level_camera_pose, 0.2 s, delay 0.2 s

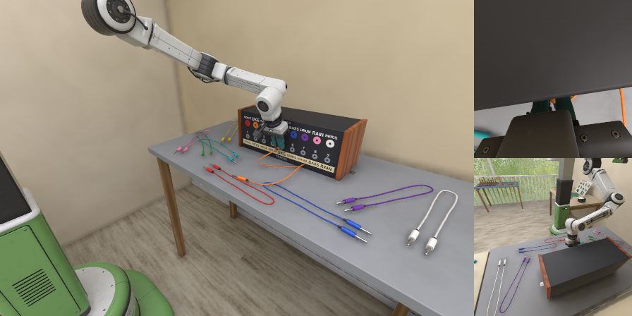R 169 370 848, 28 92 28, 72 0 -70, 12. Base. Camera 1289, -2 45 90, 100 3 0
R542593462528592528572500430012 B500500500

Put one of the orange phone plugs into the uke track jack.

R542592462529591529572500430029
